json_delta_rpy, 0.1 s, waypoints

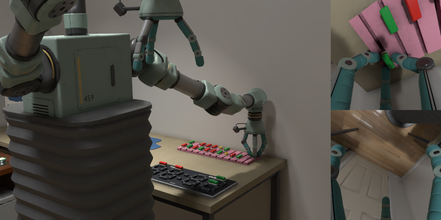R 382 -65 507, 0 0 -100, 0 100 0, 142, tips 0 -82 147, 71 41 147, -71 41 147. L 193 787 29, 0 -1 -100, -100 4 0, 25, tips 0 20 147, 18 -11 147, -17 -10 147. Base. Camera 948 -781 590, -60 77 -21, 79 61 -3

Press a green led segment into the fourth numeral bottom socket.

{"right": {"position": {"x": 0.5, "y": -0.5, "z": -0.3}}, "left": {"position": {"x": -1.0, "y": -0.1, "z": -0.6}, "rotation": {"roll": 0.0, "pitch": -0.1, "yaw": -0.3}, "grip": 0.02, "thumb": {"thumb_x": 0.0, "thumb_y": -6.5, "thumb_z": 0.0}, "index": {"index_x": -5.2, "index_y": 3.0, "index_z": 0.0}, "middle": {"middle_x": 6.5, "middle_y": 3.9, "middle_z": 0.0}}, "base": {"forward": -0.6, "left": 0.0, "turn_left": 0.0}}
